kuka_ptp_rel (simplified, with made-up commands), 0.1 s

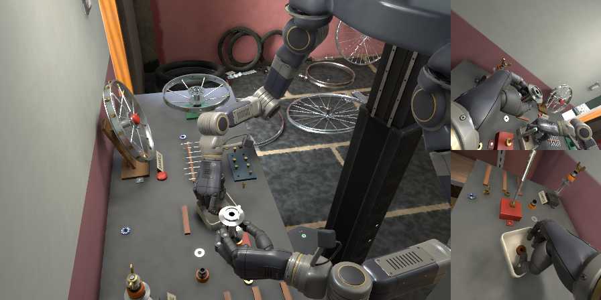R joints 63 22 -80 99 44 -70 -19, 431 -88 855, -12 13 -98, 73 68 0, 19, tips 17 24 107, 17 70 108, 7 44 74, -10 40 66, -22 39 58. L joints 70 44 -82 86 124 -47 5, 519 124 1059, -9 -99 -12, -100 9 0, 16, tips 14 -31 124, 23 -61 126, 6 -62 126, -10 -43 56, -22 -42 51. Torso joints 635. Base. Camera 749 489 1617, -39 -66 -64, -86 51 0

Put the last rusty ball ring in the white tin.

R: PTP_REL {A1 -0.10, A2 0.09, A3 0.10, A4 0.01, A5 0.07, A6 -0.04, A7 0.05}
R: GRIP(18.6)
R: SET_little({little_x 0.8, little_y -0.1, little_z 1.2})
L: GRIP(1.2)
